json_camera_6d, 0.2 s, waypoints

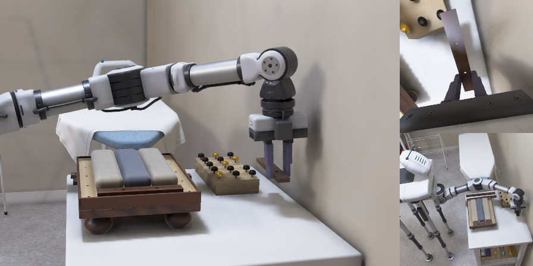R 163 80 1091, 4 98 22, 99 -7 15, 25. Base. Camera 384, 2 -98 -20
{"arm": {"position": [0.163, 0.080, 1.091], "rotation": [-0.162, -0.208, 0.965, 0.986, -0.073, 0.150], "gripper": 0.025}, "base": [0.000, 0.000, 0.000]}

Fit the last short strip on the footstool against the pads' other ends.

{"arm": {"position": [0.127, 0.048, 1.101], "rotation": [-0.014, -0.206, 0.978, 0.999, -0.033, 0.007], "gripper": 0.000}, "base": [0.000, 0.000, 0.000]}
